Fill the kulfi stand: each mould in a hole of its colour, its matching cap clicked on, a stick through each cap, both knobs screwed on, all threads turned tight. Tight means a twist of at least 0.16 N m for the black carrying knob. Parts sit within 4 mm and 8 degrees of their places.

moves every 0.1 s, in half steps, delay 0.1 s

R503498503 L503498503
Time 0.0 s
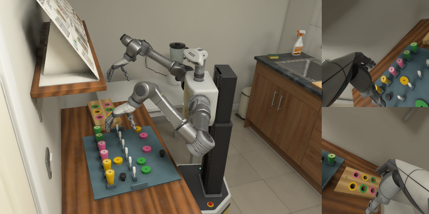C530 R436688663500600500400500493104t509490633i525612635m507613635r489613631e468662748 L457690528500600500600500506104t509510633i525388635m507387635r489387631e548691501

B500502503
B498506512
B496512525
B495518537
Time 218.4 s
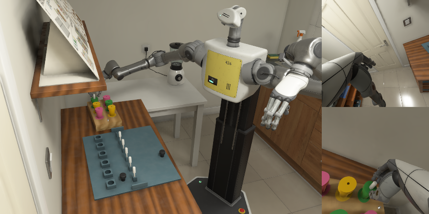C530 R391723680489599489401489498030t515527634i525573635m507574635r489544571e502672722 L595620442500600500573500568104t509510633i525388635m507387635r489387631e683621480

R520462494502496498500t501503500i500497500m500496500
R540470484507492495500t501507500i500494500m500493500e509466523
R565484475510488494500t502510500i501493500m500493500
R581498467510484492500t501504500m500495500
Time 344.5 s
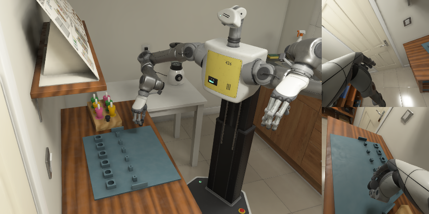C530 R473723599503599512449512415026t515530634i526573635m507572635r489547560e480668702 L596620442500600500573500568104t509510633i525388635m507387635r489387631e683621480

R443478572498536502500t501517495
R443478573498536502500t501517495
R443478573498536502500t501517495
R443480573498536502500t501517495
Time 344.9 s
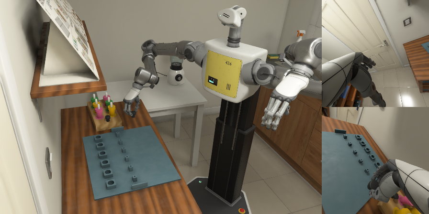C530 R461718615505600508428509432026t515530634i526573635m507572635r489547560e485654715 L596620442500600500573500568104t509510633i525388635m507387635r489387631e683621480

R443482573496536499500t501517495
R443484573496536499500t501517495
R443484573498536500500t501517495
R443484573500536500500t501517495
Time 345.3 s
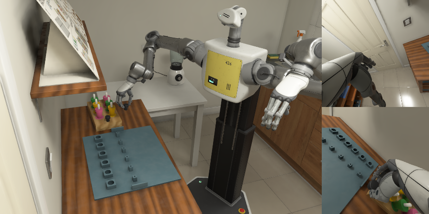C530 R447714632508600502411508456026t515530634i526573635m507572635r489547560e493638724 L596620442500600500573500568104t509510633i525388635m507387635r489387631e683621480

R445486572498536498500t501517495
R445488572498536498500t501517495
R443488573500536498500t501517495
R443490573500536498500t501517495
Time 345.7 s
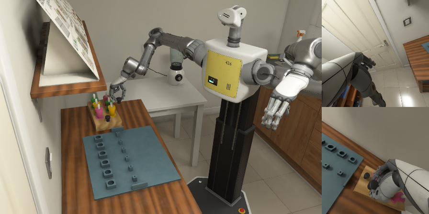C530 R434711647510599498402510481026t515530634i526573635m507572635r489547560e498636728 L596620442500600500573500568104t509510633i525388635m507387635r489387631e683621480

R445492572499536496500t501517495e507498506
R445496572499536496500t501517495e500498500
R445498574501536496500t501517495e495500497
R445498572501536496500t501517495e489500494
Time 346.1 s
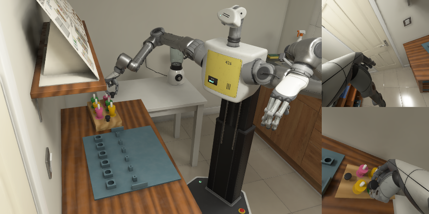C530 R423710660513599494401513505026t515530634i526573635m507572635r489547560e499636729 L596619442500600500573500568104t509510633i525388635m507387635r489387631e683621480

R445500572501536496500t501517495e488496491
R445502572501536494500t501517495
R443506572501536494500t501517495
R443512572501534494500t501517495
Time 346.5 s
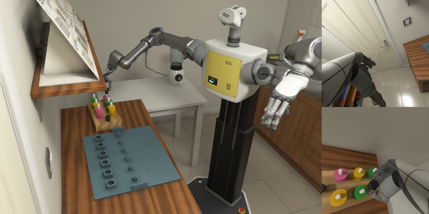C530 R411710676515598490407518531026t515530634i526573635m507572635r489547560e497635728 L596620442500600500573500568104t509510633i525388635m507387635r489387631e683621480

R445520572501534494500t501517495
R445530572501536494500t501517495
R446540568501534494500t501517495
R455556556503528495500t501517495
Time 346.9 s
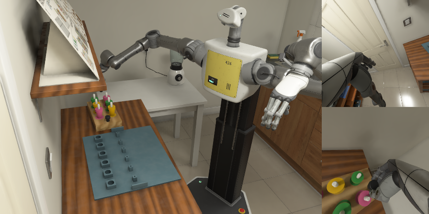C530 R398716691517597485419523554026t515530634i526573635m507572635r489547560e491638723 L596620442500600500573500568104t509510633i525388635m507387635r489387631e683621480

R469566540503520497500t501517495
R485556521502512498500t501517495
R496538507t501517495
R502518498t501517495
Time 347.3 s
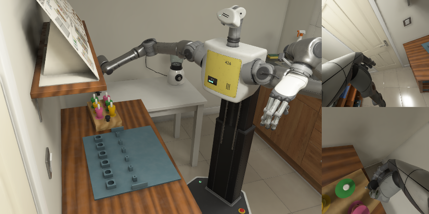C530 R392728699519597483428525565026t515530634i526573635m507572635r489547560e486651716 L595620443500600500573500568104t509510633i525388635m507387635r489387631e683621480

Rt501517495
Rt501517495
Rt501517495
Rt501517495
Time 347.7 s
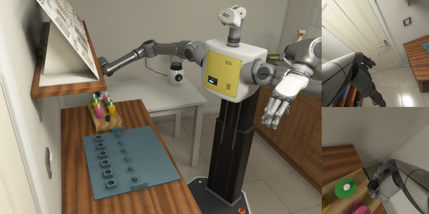C530 R392729698518597484428524565026t515530634i526573635m507572635r489547560e486653716 L596620442500600500573500568104t509510633i525388635m507387635r489387631e683621480

Rt501517495
Rt501517495
R506496499t501517495
Rt501517495
Rt501517495
Rt501517495
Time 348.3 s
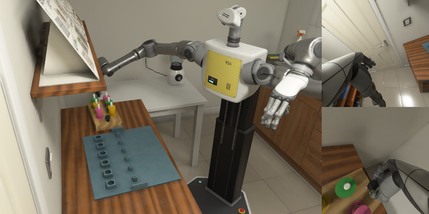C530 R392729698518597484428524565026t515530634i526573635m507572635r489547560e486653716 L595620442500600500573500568104t509510633i525388635m507387635r489387631e683621480

Rt501517495
Rt501517495e501520496
R502498498t501517495e508554492
Rt501517495e512584482
R502498500t501517495e514592472
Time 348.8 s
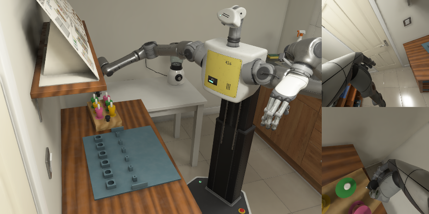C530 R392729698518597484428524564026t515530634i526573635m507572635r489547560e487657716 L595620442500600500573500568104t509510633i525388635m507387635r489387631e683621480

Rt501517495e511590461
Rt501517495e506588452
R502500498t501517495e503584441
Rt501517495e498576434
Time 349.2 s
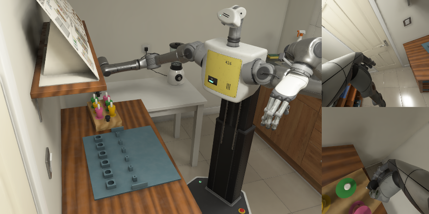C530 R392729698518597483428525564026t515530634i526573635m507572635r489547560e490676709 L595620443500600500573500568104t509510633i525388635m507387635r489387631e683621480

Rt501517495e494562433
Rt501517495
Rt501517495e496512481
Rt501517495
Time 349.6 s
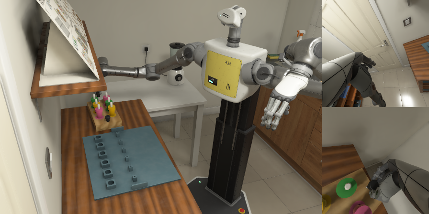C530 R392729698518597483428525565026t515530634i526573635m507572635r489547560e490689697 L595620442500600500573500568104t509510633i525388635m507387635r489387631e683621480

Rt501517495
Rt501517495
R502502498502500500500t500517495
R504508499503500503500t500517495
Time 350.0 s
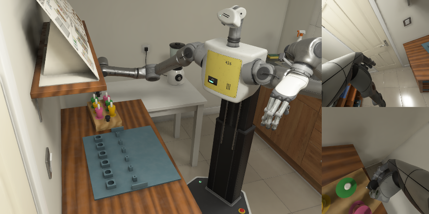C530 R392729698518597483428524565026t515530634i526573635m507572635r489547560e489689697 L596620443500600500573500568104t509510633i525388635m507387635r489387631e683621480

R504516499505500505500t500517495
R506522499507500506500t500517495
R506524499505500505500t500517495
R504522499t500517495
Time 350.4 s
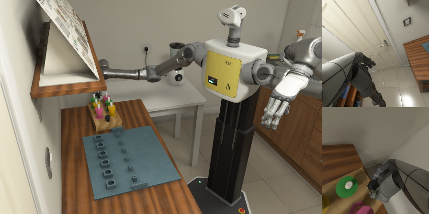C530 R393733698516598487427520566026t515530634i526573635m507572635r489547560e491692696 L596620442500600500573500568104t509510633i525388635m507387635r489387631e683621480

R504520501t500517495
R502518500t500517495
R502512500500506500500t500517495
R502504500500522500500t500517495
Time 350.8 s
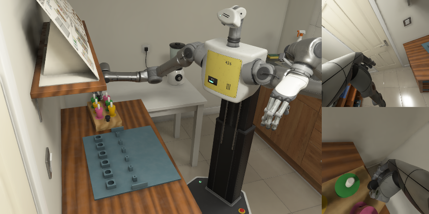C530 R393738698514598488427519566026t515530634i526573635m507572635r489547560e493694695 L595620442500600500573500568104t509510633i525388635m507387635r489387631e683621480

R504498499500544500500t500516495
R504498499500566500500t500516495
R502500498500580500500t500516496i498489497
R502498498502586500500t500516496
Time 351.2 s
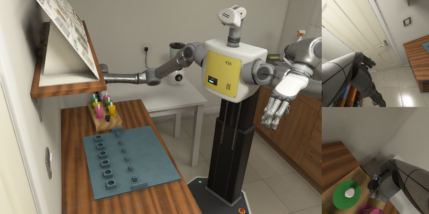C530 R393739698510598484450519584026t515530633i526573635m507572635r489547560e489695689 L596620443500600500573500568104t509510633i525388635m507387635r489387631e683621480

R502498498502588498500t500517495
R502498498500588498500t501517495
R502498498500578500500t501517495
R502498498502558500500t500517495
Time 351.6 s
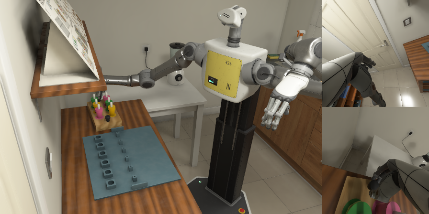C530 R393739698498598481511519598026t515530634i526572635m507572635r489547560e479691675 L596620442500600500573500568104t509510633i525388635m507387635r489387631e683621480

R500498498502538498500t500517495
R500498500t500517495
Rt500517495m500491496
Rt500516495
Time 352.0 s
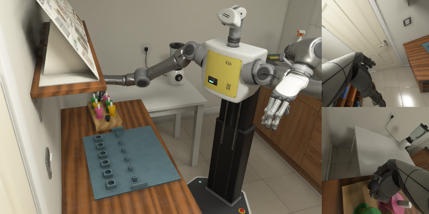C530 R393739698494598483540518590026t515530634i526572635m507572635r489547560e473686669 L596620442500600500573500568104t509510633i525388635m507387635r489387631e683621480

Rt500516495
R500498500498500502500t500509498i499494499m500495498
R501496504491500504500t500501500i500499500m500499500e505500515
R501494506490492506500t500499500i500501500m500501500
R501496506493476505500
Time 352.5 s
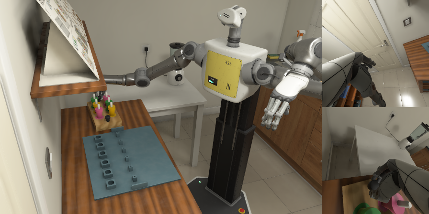C530 R393739698492598480539522590028t515528634i526573635m507572635r489547560e475687672 L596620442500600500573500568104t509510633i525388635m507387635r489387631e683621480

R499496504498452502500t500500499i500501500m500501500
R498498502500424500500i500501500m500501500
R498498502498406500500t500499500i500502500m500502500
R500498502498400502500m500502500
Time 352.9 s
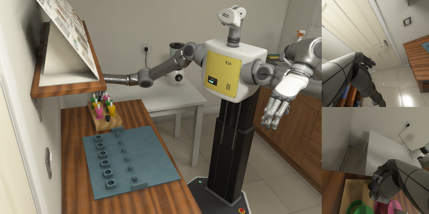C530 R392738698499597477506523597031t515527633i526574635m507574635r489547560e480691677 L595620442500600500573500568104t509510633i525388635m507387635r489387631e683621480

R500498500498400502500m500501500
R500498500498400502500e536494567
R498498498498400502500
R498498498498398502500r500499503
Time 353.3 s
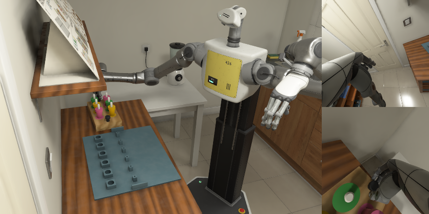C530 R392738699518597484432524569034t515526634i526576635m507576635r489547560e490692694 L596620442500600500573500568104t509510633i525388635m507387635r489387631e683621480

R500498498498398502500m500501500r500498505
R500496498498400502500t500499500r500497507
R503496497498400502500
R503496497498402502500i500501500r500499504
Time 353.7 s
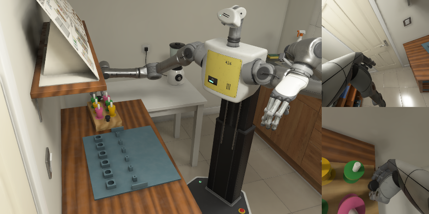C530 R392739698525597498404525512034t515526634i526576635m507577635r489545565e492687701 L596620442500600500573500568104t509510633i525388635m507387635r489387631e683621480

R502496498498412502500t500502501i499497500m500497500r500500504
R502496500498432502500t501506501i499495500m500493500
R502496500498458502500t501509500m500495500r500500502
R504496501498482500500t500501500i500500499m500495500
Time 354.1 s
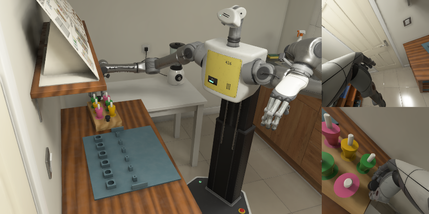C530 R392739698521597513416524452031t515527634i526574636m507574635r489544571e489680704 L595620442500600500573500568104t509510633i525388635m507387635r489387631e683621480

R504496501498504500500t500506498i500497499m500498499
R502496502500526500500t501512497i499493499m500495498r500500497
R502496502500550500500t501513497i499493499
R502496502500576500500t501512497m500494498r500500497
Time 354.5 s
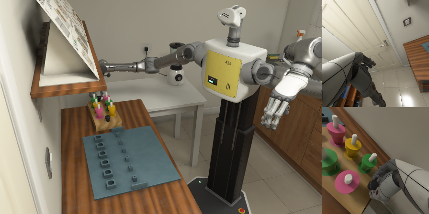C530 R392739698521597512416524452028t515529634i526573635m507573636r489544571e489680704 L595620443500600500573500568104t509510633i525388635m507387635r489387631e683621480

R503498505500592500500t501514496i499492498m500493497r500500497
R503498505500598500500t501515496r500500497
R503496503502600500500t501517495i499491497m499492497r500500497
R503496503502602500500t501518495r500501497
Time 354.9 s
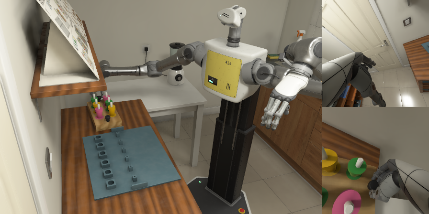C530 R392739699524597496404524512027t515529634i526573635m507572635r489544566e492687703 L596620443500600500573500568104t509510633i525388635m507387635r489387631e683621480

R503496503502602500500t501518495r500501497
R503496503502600498500t501518495i498491498r500501497
R503496503500600498500t501518495
R504496501500600498500t501518495r500501498
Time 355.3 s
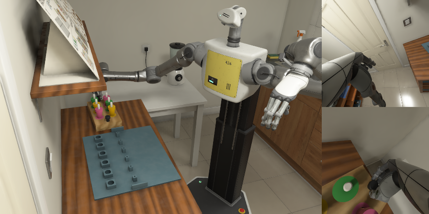C530 R393739699515597481438524575026t515529634i526572635m506571635r489545562e490693693 L596620442500600500573500568104t509510633i525388635m507387635r489387631e683621480

R504496501502600498500t501518495
R504496501502600498500t501518495r499501499
R504496501500590498500t501518495i499492498
R502494500500566498500t501518495m501494498
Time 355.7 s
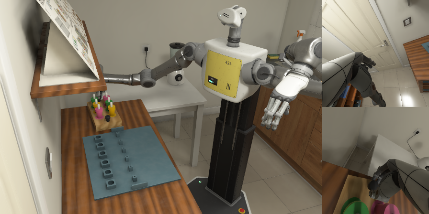C530 R393739699498597476506525597026t515529634i525572635m506571635r489546560e481692678 L596620442500600500573500568104t509510633i525388635m507387635r489387631e683621480

R502494500500542498500t500510498i500495499m500497499
Rt500501500i500499500m500499500r501500500
R500496502500496498500t500499500i499500500m499500500
R498496502500474500500i499501500m500501500
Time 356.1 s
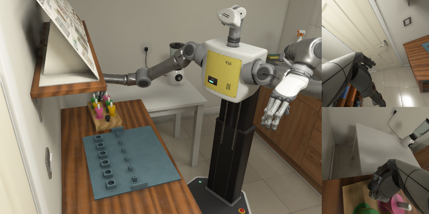C530 R393739698490597478539524589028t515528635i526572635m506571635r489546560e475688672 L596620442500600500573500568104t509510633i525388635m507387635r489387631e683621480

R498496502500450500500t500500499i500501500
R498498502500424500500t500499500i500502500m500501500e536524549
R498498500500408500500t500497500i500503500m500503500
R500500500498400500500i500502500m500503499
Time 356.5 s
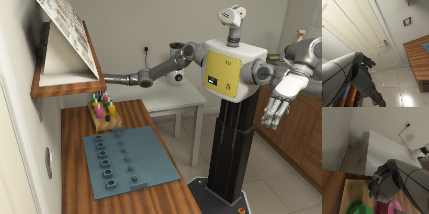C530 R392738699499597477506523597031t515526634i525574635m506573635r489546560e480691678 L595620442500600500573500568104t509510633i525388635m507387635r489387631e683621480

R500498500498398502500r500499502
R498498500498398502500m501501500r500498505e536494567
R498498498498400502500t500501500r500499506
R500498498498400502500i500501500r500499506
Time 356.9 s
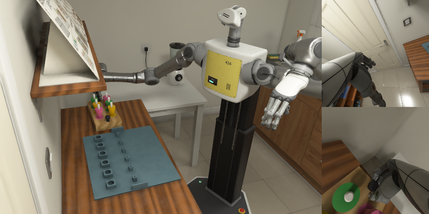C530 R392739698516597483438524575036t514524634i525576635m506576634r489545562e489693692 L596620442500600500573500568104t509510633i525388635m507387635r489387631e683621480

R500498498498400502500r500499506
R500496498498400502500m500501500
R503496497498400502500
R503498497498400500500r500500501
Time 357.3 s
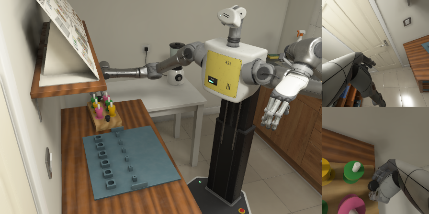C530 R392739698524597501403524503036t514525634i525577635m507577635r490543570e492685704 L596620442500600500573500568104t509510633i525388635m507387635r489387631e683621480

R502496498498410500500t501504500i500497500m500497500
R502494498496432501500t501506500i500493500m500493500
R502496500496458501500i500495500m500490500
R502496500498482500500t500501500i501500500m500499500
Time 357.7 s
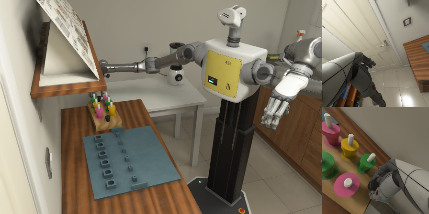C530 R392739698520597513418524449029t515528635i525574636m507573635r490543571e488679705 L595620442500600500573500568104t509510633i525388635m507387635r489387631e683621480

R504496501500504500500t501507498i500497499m500500499
R503498503500526500500t501514496i499494498m500497498r500500497
R502498502500550500500t501514496i499493498m500495498
R501498504500576500500t501512497m500494498r500500497
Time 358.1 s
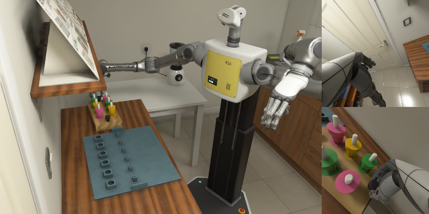C530 R392739698521597512416524452028t515529634i526574635m507573635r490543570e489680705 L595620443500600500573500568104t509510633i525388635m507387635r489387631e683621480

R501498504500594500500t501513497i499493498r500500497
R501496504500600500500t501514496i498492498m500494498r500500497
R502498502502600500500t501516496i498491498m499493498r500500497
R502498502502600500500t501516495r500501497
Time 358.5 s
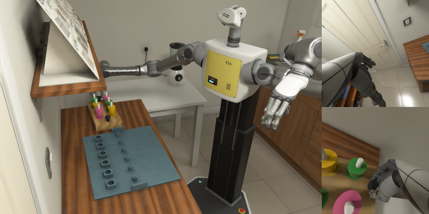C530 R392739698524597496404524513027t515529634i526573635m507573635r490544566e492686703 L596620442500600500573500568104t509510633i525388635m507387635r489387631e683621480

R503496503502600500500t501517495i499492498r500501497
R503496503500600498500t501517495r500501497
R503496503500600498500t501517495
R503496503502600498500t501517495r499501498
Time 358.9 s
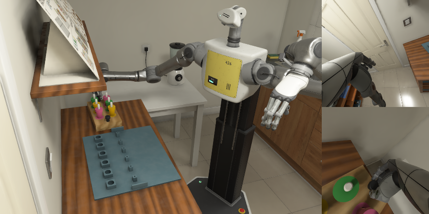C530 R393739699515597481439524575027t515529634i526572635m506572635r490545562e490692693 L596620442500600500573500568104t509510633i525388635m507387635r489387631e683621480

R503496503502600498500t501517495
R504496501500600498500t501518495m500495498r500502499
R504496501500588498500t501518495
R504496501502566498500t501518495
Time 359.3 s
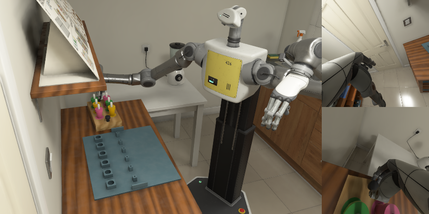C530 R393739699498597475507525597027t515529634i526572635m506571635r489546560e481691679 L596620442500600500573500568104t509510633i525388635m507387635r489387631e683621480

R502494500502542498500t501518495
R502494502500520498500t501518495
Rt501517495
Rt501517495
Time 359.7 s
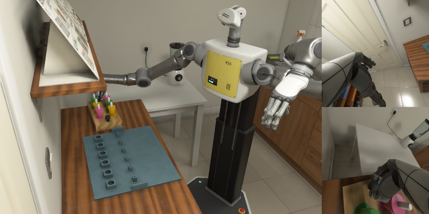C530 R393739698490597478540524589027t515529634i526572635m506571635r489547560e475688672 L596620442500600500573500568104t509510633i525388635m507387635r489387631e683621480

Rt501517495
Rt500510498i499496499m500497499
Rt500501500i500499500m500499500
R500496502498490500500t500499500i500501500m500501500
R500496502498472500500
R500496502500450502500t500500499i500501500m500501500
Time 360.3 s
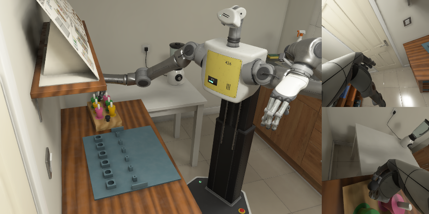C530 R393739699491597478538524590029t515527634i526573635m506572635r489547560e475687672 L596620442500600500573500568104t509510633i525388635m507387635r489387631e683621480

R500498502500424500500t500499500i500502500m500501500e538524549
R498500502498406500500t500498500m500502500
R498500500498400500500m500502500
R500498500498400502500
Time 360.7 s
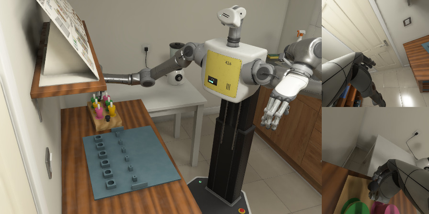C530 R392739699504597477488524596033t514525634i526575635m506574635r489547560e482692682 L595620442500600500573500568104t509510633i525388635m507387635r489387631e683621480

R500498498498398502500r500499503
R498498498498398502500i500501500m501501500r500499505e531484564
R498498498498398502500r500499506
R500498498498400502500r500499506
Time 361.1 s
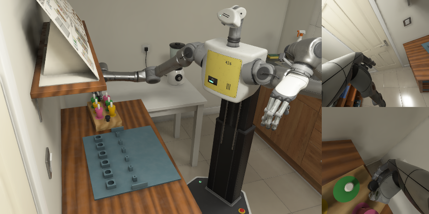C530 R392739698519597486425524562034t514525634i526575635m506575635r489546563e490691695 L596620442500600500573500568104t509510633i525388635m507387635r489387631e683621480

R503498497498400502500m500501500r500499505
R503496497498398500500r500498504
R503498497498400500500
R502496498498412502500t500503500i500498500m500497500r500499502
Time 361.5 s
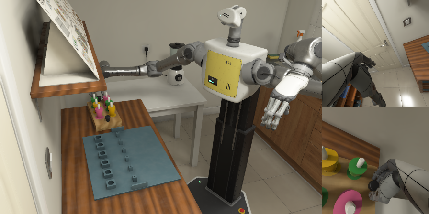C530 R392739698525597505404525485035t514525634i526576635m507577635r489544570e491682705 L596620443500600500573500568104t509510633i525388635m507387635r489387631e683621480

R502496498498432502500t501507500i500494500m500494500
R502496498498456502500t501505500i500491500m500491500
Rt500501500i500501500m500499500
R503496503498504500500t500506498i499499499m500499499r500500499
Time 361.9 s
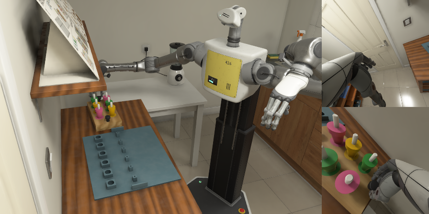C530 R392739698520597514419524447029t515528634i526573636m507572636r489543572e488679705 L595620442500600500573500568104t509510633i525388635m507387635r489387631e683621480

R503498503498526500500t501513497i499496499m500497498r500500497
R502498502500550500500t501517495i499491498m500493497
R502498502500576500500t501516496r500500497
R501498504500592500500t501516496i499490498m500491498r500500497
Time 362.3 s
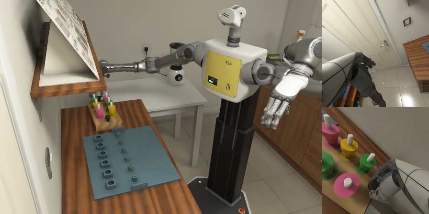C530 R392739698522597510411524462027t515530634i526574636m507573635r489543569e490680706 L596620443500600500573500568104t509510633i525388635m507387635r489387631e683621480

R501498504500598500500t501516496r500500497
R502498502502600500500t501516496m499492498r500500497
R503498503502600498500t501517495r500500497
R503498503500600498500t501517495i498492497r500501497
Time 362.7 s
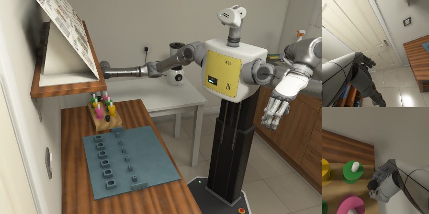C530 R392739699523597492408524530026t515529634i526572636m507571635r489544566e493688702 L596620442500600500573500568104t509510633i525388635m507387635r489387631e683621480

R503498503500600500500t501517495m500494497r500501497
R503496503502602498500t501518496i498493498
R504496501502600498500t501518495r500501498
R504496501502600498500t501518495
